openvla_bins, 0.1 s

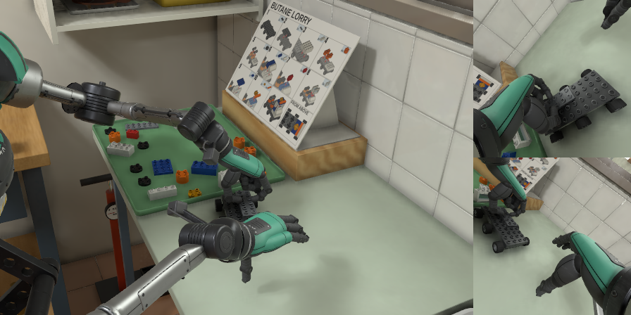R 57 174 932, 20 64 74, 68 -63 37, 96, tips 15 -12 123, 21 106 124, 4 106 125, -13 107 122, -28 104 102. L 21 99 1122, -2 87 49, -99 5 -14, 9, tips 18 -30 107, 18 -62 108, 6 -45 63, -10 -43 57, -22 -41 51. Base. Camera 674, 1 -87 -49

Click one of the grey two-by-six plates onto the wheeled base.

128 128 128 128 128 128 255 128 128 128 128 128 128 128 128 128 128 128 128 128 128 128 127 121 127 128 126 127 35 128 129 128 128 127 128 128 128 128 128 128 128 128 128 128 128 128 128
